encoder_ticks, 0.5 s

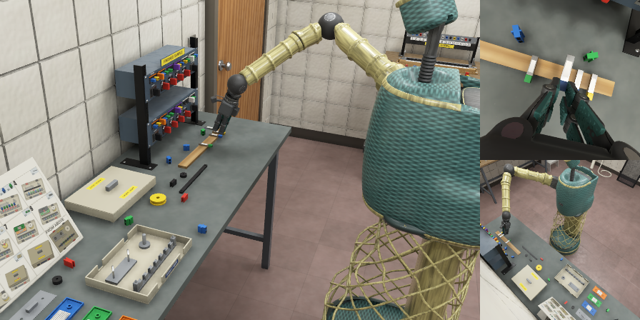R joints 118 37 44 98 -88 -48 58, 856 -228 958, 34 0 -94, 0 -100 0, 12. Torso joints 671. Base. Camera 83 1638 1851, 30 -83 -46, -93 -35 4
3395,2465,2543,3166,1044,1496,2708,12,671,0,0,2048

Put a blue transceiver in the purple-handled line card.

3399,2426,2597,3054,1145,1433,2597,0,672,0,0,2048
